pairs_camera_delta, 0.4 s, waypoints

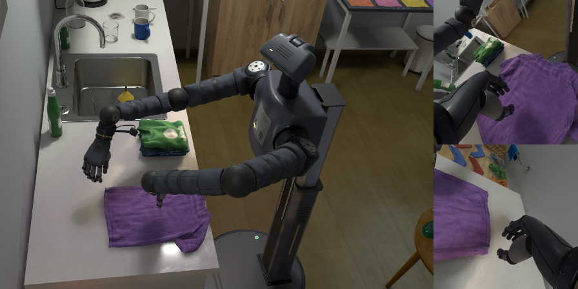R -414 110 1830, -11 74 66, -30 61 -73, 31, tips 15 24 125, 21 70 126, 4 70 126, -12 70 122, -28 72 109. L -195 193 1774, -11 74 66, -8 66 -75, 31, tips 15 -23 124, 21 -70 125, 3 -70 125, -13 -71 122, -27 -73 110. Base. Camera 1434, 11 -74 -66

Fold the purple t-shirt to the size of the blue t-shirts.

R: position x=+2 y=+3 z=-2 rotation rx=+0.1 ry=+0.0 rz=+0.0 grip=-1 thumb thumb_x=+0 thumb_y=+0 thumb_z=+0 little little_x=+0 little_y=+0 little_z=+0 | L: position x=+1 y=+2 z=-2 rotation rx=+0.1 ry=+0.0 rz=+0.0 grip=+1 thumb thumb_x=+0 thumb_y=+0 thumb_z=+0 index index_x=+0 index_y=-1 index_z=+0 middle middle_x=+1 middle_y=+0 middle_z=+0 ring ring_x=+0 ring_y=+0 ring_z=+0 little little_x=+0 little_y=+0 little_z=+0 | base forward=+0 left=+0 turn_left=+9.7
